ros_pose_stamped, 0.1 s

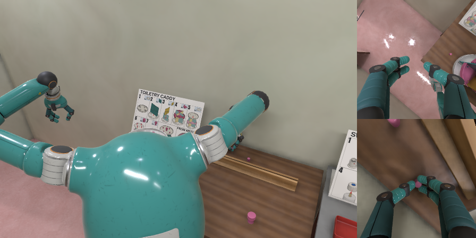R 462 -510 780, 0 -1 -100, -24 97 -1, 4, tips 0 -10 145, 12 10 146, -12 11 146. L 468 326 1097, 33 6 -94, -6 -99 -9, 29, tips 0 23 145, 12 -22 146, -12 -22 147. Base. Camera -653 -24 1753, 83 -14 -55, -18 -98 -3
right_pose: {position: {x: 0.4623, y: -0.5099, z: 0.7804}, orientation: {x: 0.119, y: -0.993, z: 0.005, w: 0.002}}
right_gripper: {position: 0.0036}
right_thumb: {thumb_x: 0.0000, thumb_y: -0.0105, thumb_z: 0.1448}
right_index: {index_x: 0.0115, index_y: 0.0097, index_z: 0.1463}
right_middle: {middle_x: -0.0115, middle_y: 0.0108, middle_z: 0.1464}
left_pose: {position: {x: 0.4684, y: 0.3255, z: 1.0969}, orientation: {x: -0.984, y: 0.039, z: -0.169, w: 0.037}}
left_gripper: {position: 0.0287}
left_thumb: {thumb_x: 0.0000, thumb_y: 0.0235, thumb_z: 0.1452}
left_index: {index_x: 0.0115, index_y: -0.0223, index_z: 0.1463}
left_middle: {middle_x: -0.0115, middle_y: -0.0225, middle_z: 0.1466}
base: {forward: 0.0000, left: 0.0000, turn_left: 0.000}

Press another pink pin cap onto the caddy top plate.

right_pose: {position: {x: 0.4625, y: -0.5070, z: 0.7974}, orientation: {x: 0.119, y: -0.993, z: 0.010, w: -0.006}}
right_gripper: {position: 0.0000}
right_thumb: {thumb_x: 0.0000, thumb_y: 0.0025, thumb_z: 0.1389}
right_index: {index_x: 0.0115, index_y: 0.0000, index_z: 0.1421}
right_middle: {middle_x: -0.0115, middle_y: 0.0004, middle_z: 0.1419}
left_gripper: {position: 0.0290}
left_thumb: {thumb_x: 0.0000, thumb_y: 0.0237, thumb_z: 0.1452}
left_index: {index_x: 0.0115, index_y: -0.0218, index_z: 0.1464}
left_middle: {middle_x: -0.0115, middle_y: -0.0220, middle_z: 0.1460}
base: {forward: -0.0001, left: 0.0003, turn_left: 0.000}
